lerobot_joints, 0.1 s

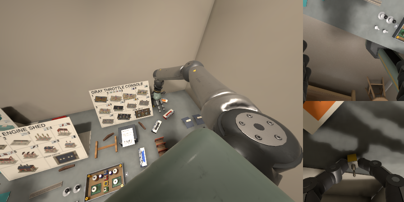R joints 82 40 -122 54 -54 29 -72, 581 -394 23, -8 22 -97, -100 -5 7, 12, tips 0 -16 145, 23 103 129, 0 13 147, -23 102 129. L joints 12 146 -26 128 -48 37 -146, 318 483 384, 0 0 -100, 0 -100 0, 126, tips 0 76 145, 23 -74 147, 0 -74 147, -23 -74 147. Torso joints 866. Base. Head -34 49. Camera 119 -44 740, 54 -37 -75, -57 -82 0
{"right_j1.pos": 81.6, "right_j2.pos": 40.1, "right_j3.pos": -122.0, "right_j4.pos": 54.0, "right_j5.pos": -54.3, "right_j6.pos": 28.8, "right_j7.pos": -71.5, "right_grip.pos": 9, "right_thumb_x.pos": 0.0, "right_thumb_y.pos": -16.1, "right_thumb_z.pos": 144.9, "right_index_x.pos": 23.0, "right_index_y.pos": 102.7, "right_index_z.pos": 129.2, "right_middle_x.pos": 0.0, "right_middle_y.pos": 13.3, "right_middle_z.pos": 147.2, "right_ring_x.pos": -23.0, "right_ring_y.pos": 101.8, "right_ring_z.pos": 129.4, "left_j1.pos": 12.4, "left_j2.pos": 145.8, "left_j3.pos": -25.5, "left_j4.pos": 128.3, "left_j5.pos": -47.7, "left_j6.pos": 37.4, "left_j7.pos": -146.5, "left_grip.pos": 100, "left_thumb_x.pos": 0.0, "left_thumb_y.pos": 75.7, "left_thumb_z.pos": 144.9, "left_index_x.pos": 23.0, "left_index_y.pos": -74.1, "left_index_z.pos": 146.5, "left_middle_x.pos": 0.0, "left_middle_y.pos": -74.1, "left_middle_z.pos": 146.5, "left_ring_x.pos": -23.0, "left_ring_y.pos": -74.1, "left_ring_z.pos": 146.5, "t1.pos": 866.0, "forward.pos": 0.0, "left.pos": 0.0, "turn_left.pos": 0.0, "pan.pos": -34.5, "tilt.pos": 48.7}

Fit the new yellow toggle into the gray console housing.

{"right_j1.pos": 81.6, "right_j2.pos": 40.1, "right_j3.pos": -122.0, "right_j4.pos": 54.0, "right_j5.pos": -54.3, "right_j6.pos": 28.8, "right_j7.pos": -71.5, "right_grip.pos": 0, "right_thumb_x.pos": 0.0, "right_thumb_y.pos": -12.1, "right_thumb_z.pos": 142.9, "right_index_x.pos": 23.0, "right_index_y.pos": 101.8, "right_index_z.pos": 129.9, "right_middle_x.pos": 0.0, "right_middle_y.pos": 5.3, "right_middle_z.pos": 143.2, "right_ring_x.pos": -23.0, "right_ring_y.pos": 100.9, "right_ring_z.pos": 130.4, "left_j1.pos": 12.4, "left_j2.pos": 145.8, "left_j3.pos": -25.5, "left_j4.pos": 128.3, "left_j5.pos": -47.7, "left_j6.pos": 37.4, "left_j7.pos": -146.5, "left_grip.pos": 100, "left_thumb_x.pos": 0.0, "left_thumb_y.pos": 75.7, "left_thumb_z.pos": 144.9, "left_index_x.pos": 23.0, "left_index_y.pos": -74.1, "left_index_z.pos": 146.5, "left_middle_x.pos": 0.0, "left_middle_y.pos": -74.1, "left_middle_z.pos": 146.5, "left_ring_x.pos": -23.0, "left_ring_y.pos": -74.1, "left_ring_z.pos": 146.5, "t1.pos": 866.0, "forward.pos": 0.1, "left.pos": 0.0, "turn_left.pos": 0.0, "pan.pos": -34.5, "tilt.pos": 48.7}
